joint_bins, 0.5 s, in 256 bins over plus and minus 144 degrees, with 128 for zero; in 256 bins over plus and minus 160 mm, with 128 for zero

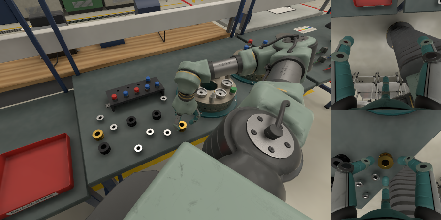R joints 101 96 -122 134 -132 90 38, 258 -434 44, 1 0 -100, -91 42 0, 60, tips 0 -38 147, 32 19 147, -33 19 146. L joints 117 34 -78 117 -103 128 -47, 355 126 364, 0 0 -100, 0 -100 0, 142, tips 0 82 147, 71 -41 147, -71 -41 147. Torso joints 418. Base. Head -53 49. Camera 71 -64 583, 40 -53 -75, -80 -60 0

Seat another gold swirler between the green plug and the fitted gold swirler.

126 126 125 126 127 122 131 76 128 136 128 122 124 128 134 125 128 128 128 128 128 128 128 128 255 128 128 128 128 128 128 128 128 128 128 128 128 128 128 128
